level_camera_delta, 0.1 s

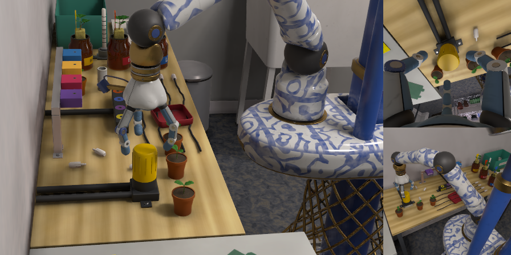R -71 623 1135, 0 100 0, 68 0 73, 85, tips 0 -51 147, 44 25 147, -44 25 147. Camera 761, 2 46 89, 100 -5 0

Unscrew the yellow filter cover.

R501507501500500500498t500503500i498499500m502499500
